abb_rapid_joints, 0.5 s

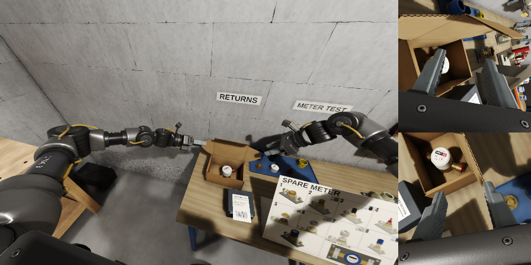R joints 79 37 -73 74 -67 12 -127, 655 -195 259, 18 60 -78, 96 -27 1, 46. L joints 74 47 -97 95 -8 10 -60, 630 135 241, 41 -83 -38, -47 -55 69, 46. Torso joints 846. Base. Head 14 39. Camera 133 22 733, 75 19 -63, 25 -97 0
T_ROB_R: MoveAbsJ [79.2,36.5,-72.5,73.6,-67.4,12.3,-127.4], vmax, fine, tool0;
T_ROB_R: g_MoveTo 45.6;
T_ROB_L: MoveAbsJ [73.9,46.6,-97.0,94.9,-7.7,10.1,-59.9], vmax, fine, tool0;
T_ROB_L: g_MoveTo 46.1;
Set_torso [846.4];
Set_base [0.0,0.0,0.0];
Set_head [14.4,39.1];

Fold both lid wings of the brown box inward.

T_ROB_R: MoveAbsJ [82.1,28.8,-77.6,61.0,-68.9,14.8,-133.3], vmax, fine, tool0;
T_ROB_L: MoveAbsJ [89.5,37.0,-108.5,80.5,-23.9,25.2,-85.2], vmax, fine, tool0;
Set_base [0.1,0.0,0.0];
